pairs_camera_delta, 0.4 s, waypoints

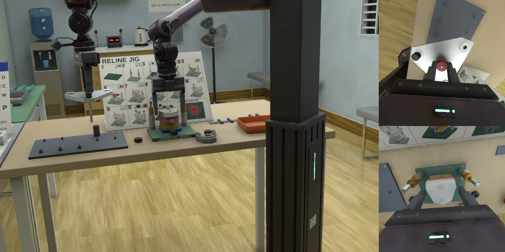R -71 -56 1499, 4 97 26, 97 -10 21, 84. L -331 -125 1375, 5 96 26, -48 -21 85, 26. Base. Camera 413, -5 -97 -26

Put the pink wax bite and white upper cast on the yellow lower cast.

R: position x=+8 y=-73 z=-7 rotation rx=-0.5 ry=-9.4 rz=-2.4 grip=-40 | L: position x=+27 y=-5 z=+9 rotation rx=-0.1 ry=+0.0 rz=+0.1 grip=-25 | base forward=+0 left=+0 turn_left=+0.0
